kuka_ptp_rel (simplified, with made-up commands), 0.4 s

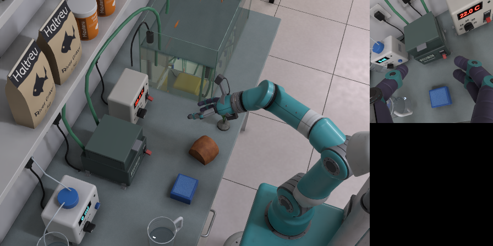R joints 33 -18 124 41 48 34, 411 -84 310, 81 11 -58, -16 -90 -40, 56, tips 0 -37 123, 10 34 123, -10 34 123. Torso joints 525. Camera 188 786 1526, 16 -55 -82, -94 -35 4

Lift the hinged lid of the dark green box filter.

PTP_REL {A1 -18.02, A2 11.58, A3 -4.02, A4 -8.25, A5 -17.18, A6 31.98}
GRIP(63.8)
SET_thumb({thumb_x 0.0, thumb_y -6.7, thumb_z -0.2})
SET_index({index_x 0.0, index_y 6.6, index_z -0.2})
SET_middle({middle_x 0.0, middle_y 6.6, middle_z -0.2})
